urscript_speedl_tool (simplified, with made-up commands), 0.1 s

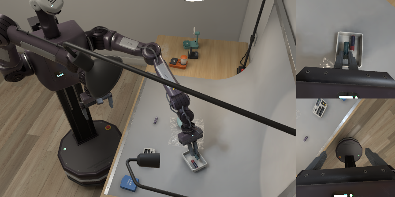R -255 841 737, 0 100 0, -84 0 -53, 110. L 183 1091 665, 22 87 -45, -90 0 -44, 13. Camera 1131, -3 72 69, 100 4 0

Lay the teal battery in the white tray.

right: speedl(in_tool([0.000, 0.000, 0.000, 0.00, 0.00, 0.00]), a=5)
right: rq_move(0)
left: speedl(in_tool([-0.027, 0.001, 0.045, 0.00, 0.00, 0.00]), a=5)
left: rq_move(254)
